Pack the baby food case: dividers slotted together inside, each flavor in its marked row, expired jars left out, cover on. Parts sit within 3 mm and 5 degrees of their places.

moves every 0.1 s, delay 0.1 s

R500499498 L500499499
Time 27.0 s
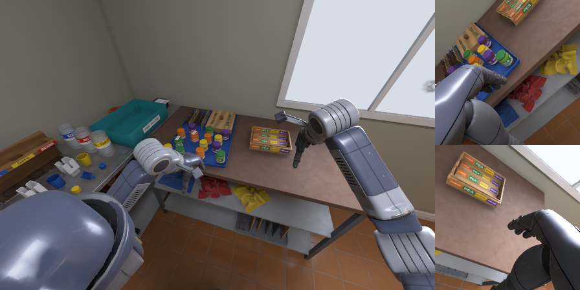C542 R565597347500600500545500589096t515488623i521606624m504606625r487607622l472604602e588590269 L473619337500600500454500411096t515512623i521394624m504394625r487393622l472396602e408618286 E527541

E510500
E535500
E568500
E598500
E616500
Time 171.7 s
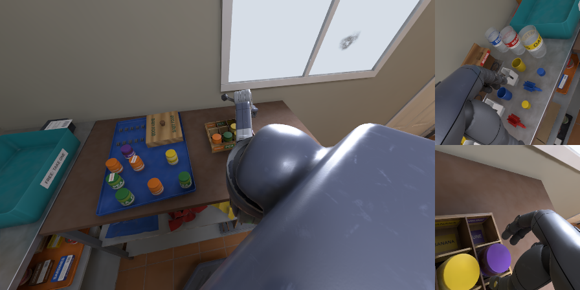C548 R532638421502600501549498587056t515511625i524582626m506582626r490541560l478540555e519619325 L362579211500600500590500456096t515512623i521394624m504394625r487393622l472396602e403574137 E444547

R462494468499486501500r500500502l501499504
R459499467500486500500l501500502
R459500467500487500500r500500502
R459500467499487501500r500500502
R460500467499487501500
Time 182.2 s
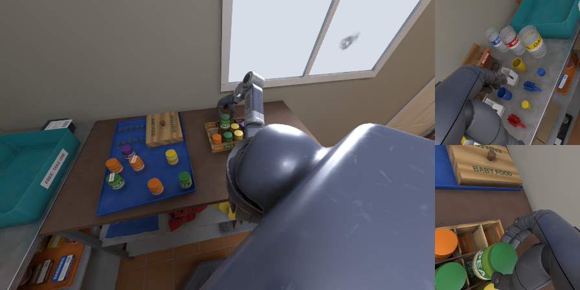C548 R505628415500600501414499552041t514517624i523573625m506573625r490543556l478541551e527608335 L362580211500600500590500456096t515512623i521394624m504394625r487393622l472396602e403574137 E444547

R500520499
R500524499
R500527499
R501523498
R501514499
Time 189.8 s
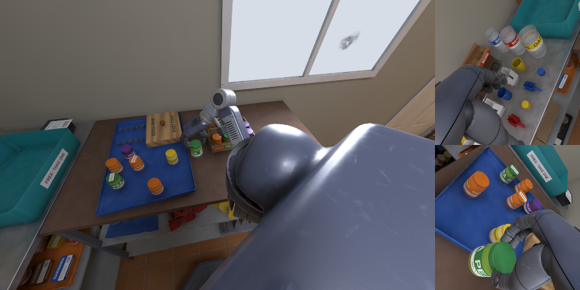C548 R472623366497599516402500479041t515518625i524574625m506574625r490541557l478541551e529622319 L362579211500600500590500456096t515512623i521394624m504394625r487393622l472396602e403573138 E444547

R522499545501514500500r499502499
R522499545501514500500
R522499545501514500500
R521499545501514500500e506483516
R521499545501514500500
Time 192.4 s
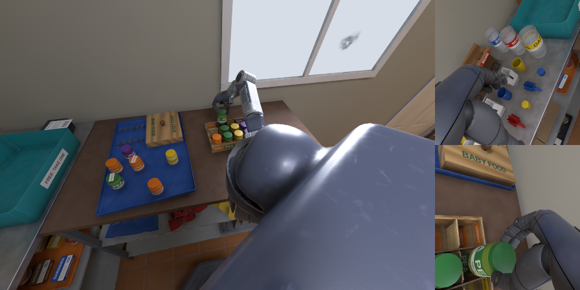C548 R502630429507598516410500544041t515518625i524574625m506574625r490543556l478541551e531599339 L362579211500600500590500456096t515512623i521394624m504394625r487393622l472396602e403574137 E444547

R501524499
R501527499
R500522499
R500514499
R500506499
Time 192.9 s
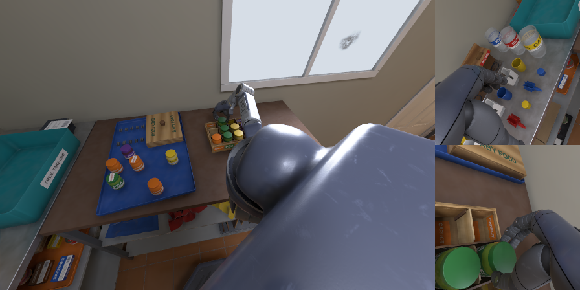C548 R502644429506598516410499544041t515518625i524574625m506574625r490543556l478541551e530604337 L362579211500600500590500456096t515512623i521394624m504394625r487393622l472396602e403574137 E444547

hold
hold
R501499498t501514498i499494499m500493498
R501500499t500505500i500498500m500498500
Rt500499500i500501500m500501500
Rt500498500i500502500m500502500
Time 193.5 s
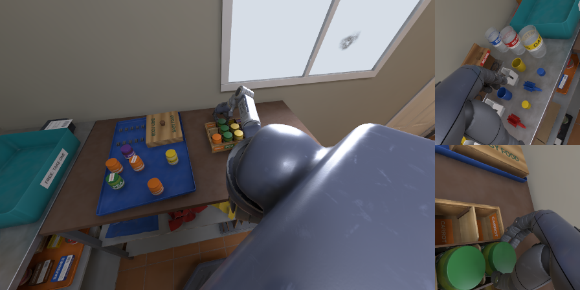C548 R502645429506598516410499544042t515518625i524574625m506575625r490543556l478541551e529604337 L362579211500600500590500456096t515512623i521394624m504394625r487393622l472396602e403574137 E444547

R500499498t500497500i500503500m500503500
R500496499t500496500i500504500m500504500
R500489499t500495500i500506500m500506500r500498504l500499504
R499481497500501500500i500504500m500504500l500499503
R491474490499503500500r500498507l501498505
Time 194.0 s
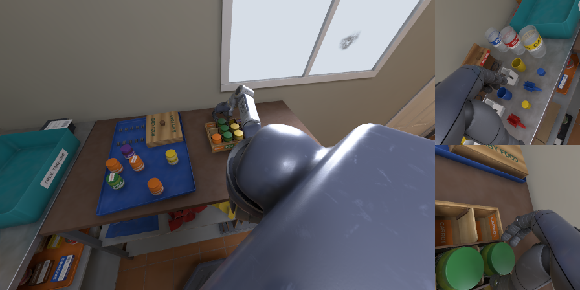C548 R501644429506598516410499544053t515513625i524580626m506581626r490543557l478541552e529604337 L362579211500600500590500456096t515512623i521394624m504394625r487393622l472396602e403574137 E444547

R481472481498506501500r500500504l501500503
R471482472498508501500r500500504l500500503
R465493466497508501500l500500503
R462498464497508502500t500501500r500500502l500500502
R463499465497508502500r500500502
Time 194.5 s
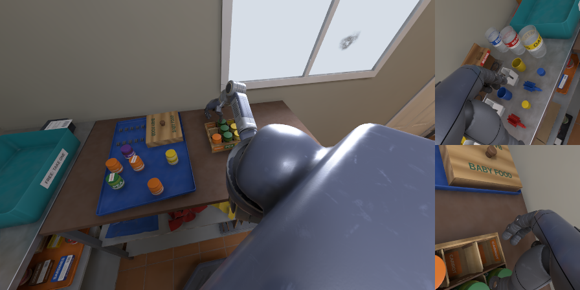C548 R489633418507599512416499554057t515511625i524582626m506582626r490541564l478540558e527611331 L362579211500600500590500456096t515512623i521394624m504394625r487393622l472396602e403574138 E444547

R463500465497508502500l501500501
R463500465497508502500r500499501e490513486
R463499465497508502500
R464499465498507502500
R464500465498507502500l500499500
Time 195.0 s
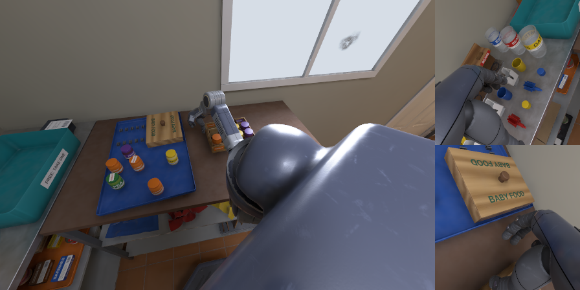C548 R468633398505600507425499566056t515511625i524582626m506582626r490540566l479540559e521621323 L362580211500600500590500456096t515512623i521394624m504394625r487393622l472396602e403574138 E444547

R463500465497508502500
R463500465497508502500
R464500465498508502500
R467502467498508502500
R471504471498507502500e489502496
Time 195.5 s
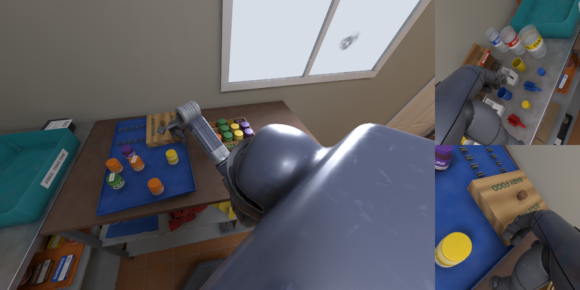C548 R447634379502600502436499577056t515511625i524582626m506582626r490540566l478539559e513625316 L362580211500600500590500456096t515512623i521394624m504394625r487393622l472396602e403574138 E444547

R481509482
R492513492499501501500
R499509497
R501503499500500500500
hold
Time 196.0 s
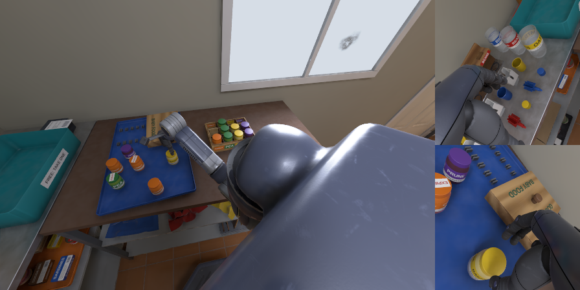C548 R438638370500600500441500581056t515511625i524582626m506582626r490540566l478539559e510627313 L362580211500600500590500456096t515512623i521394624m504394625r487393622l472396602e403574138 E444547

hold
hold
R502499501
R502500502
hold
hold
